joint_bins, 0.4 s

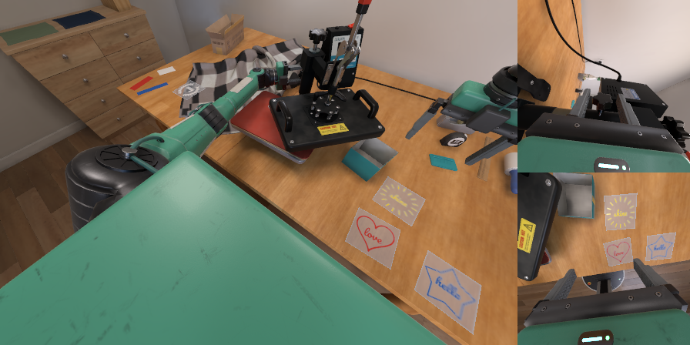R joints 99 31 -82 99 -80 101 -111, 568 -109 337, 0 0 -100, 0 -100 0, 110. L joints 54 33 -29 38 138 -54 -6, 870 403 200, 73 -69 4, -3 3 100, 50. Torso joints 614. Camera 111 45 631, 42 34 -84, 63 -78 0

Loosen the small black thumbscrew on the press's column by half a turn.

128 128 128 128 128 128 128 255 128 123 135 120 134 122 116 59 128
